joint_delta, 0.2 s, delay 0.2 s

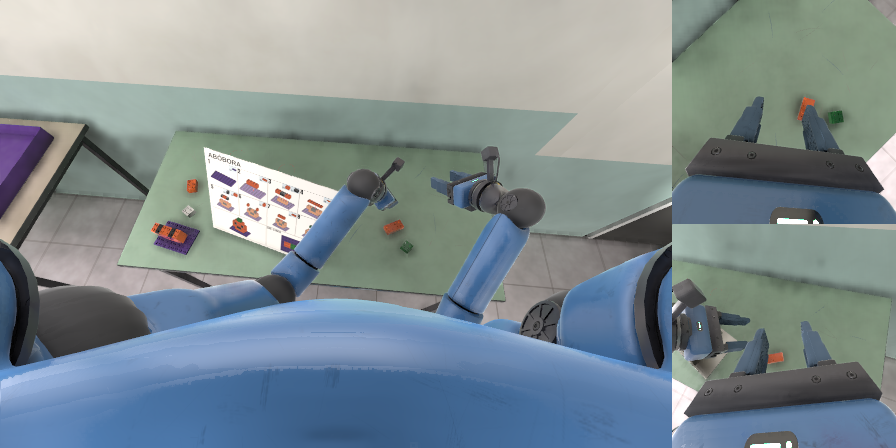R joints 28 -6 132 36 -88 142, 486 -282 298, 71 28 -64, 37 -93 0, 47. L joints -39 15 91 6 -72 158, 511 -155 176, 37 -42 -83, -84 -53 -11, 55. Torso joints 728. Base. Camera 90 0 891, 41 0 -91, 0 -100 0

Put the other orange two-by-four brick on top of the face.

L489479360609690405500
